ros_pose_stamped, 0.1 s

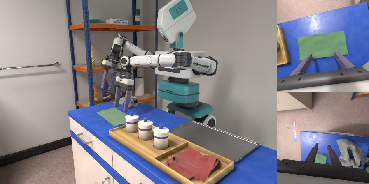R 497 -214 121, 34 -2 -94, -94 7 -34, 40. L 530 11 50, 19 -2 -98, -8 -100 0, 95. Base. Camera 1114 934 404, -59 -77 -24, -79 61 -1
right_pose: {position: {x: 0.4971, y: -0.2144, z: 0.1209}, orientation: {x: -0.669, y: 0.723, z: -0.126, w: 0.119}}
right_gripper: {position: 0.0401}
left_pose: {position: {x: 0.5303, y: 0.0114, z: 0.0495}, orientation: {x: 0.995, y: -0.041, z: 0.094, w: 0.005}}
left_gripper: {position: 0.0949}
base: {forward: 0.0000, left: 0.0000, turn_left: 0.000}

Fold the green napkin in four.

right_pose: {position: {x: 0.4971, y: -0.2144, z: 0.1207}, orientation: {x: -0.669, y: 0.723, z: -0.126, w: 0.119}}
left_pose: {position: {x: 0.5291, y: 0.0112, z: 0.0316}, orientation: {x: 0.995, y: -0.043, z: 0.094, w: 0.005}}
base: {forward: 0.0001, left: 0.0000, turn_left: 0.000}
